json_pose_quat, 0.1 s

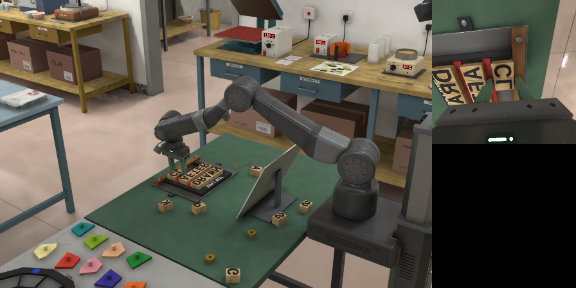R 773 63 38, 0 -10 -99, 100 -1 0, 49. Base. Camera -433 1418 1024, 54 -72 -43, -81 -59 -2
{"arm": {"position": [0.773, 0.063, 0.038], "rotation": [0.038, 0.709, 0.703, -0.036], "gripper": 0.049}, "base": [0.000, 0.000, 0.000]}

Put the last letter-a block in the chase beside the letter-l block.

{"arm": {"position": [0.773, 0.062, 0.045]}}
